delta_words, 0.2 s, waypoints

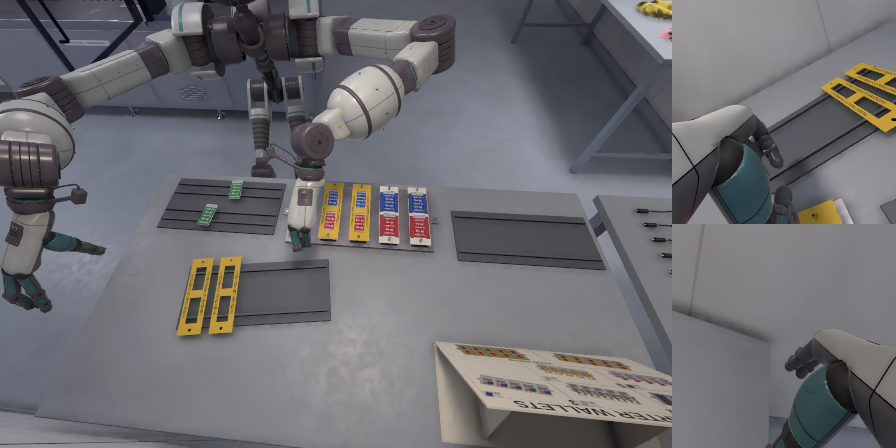R -595 601 290, 0 100 0, -44 0 -90, 119, tips 21 -14 152, 30 130 154, 6 130 154. L -110 690 435, -8 100 -4, 1 4 100, 13, tips 24 -34 133, 26 -82 136, 9 -54 92. Base. Camera 761, -2 82 57, 100 3 0

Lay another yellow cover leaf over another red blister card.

R right 0 tipaway 0t500500500i500500500m500500500 L left 54 down 1 near 37 tipnear 1 ccw 1 tipright 2t500500500i500500500m500500500 B500500500
